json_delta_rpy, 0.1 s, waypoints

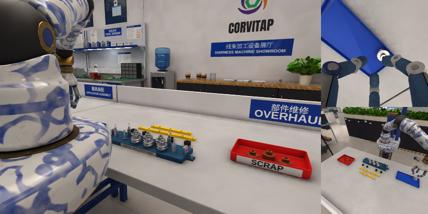R 435 455 919, -1 -1 -100, -25 97 -1, 31, tips 0 -23 147, 20 12 147, -21 12 147. Base. Camera -94 -361 1111, 84 50 -22, 52 -86 0

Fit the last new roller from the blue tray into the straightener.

{"arm": {"position": {"x": -2.1, "y": 27.4, "z": -24.3}, "rotation": {"roll": 0.6, "pitch": -0.5, "yaw": 0.2}, "grip": 0.23, "index": {"index_x": 0.2, "index_y": 0.2, "index_z": 0.1}, "middle": {"middle_x": -0.5, "middle_y": 0.1, "middle_z": 0.0}}, "base": {"forward": -0.1, "left": 0.6, "turn_left": 0.0}}
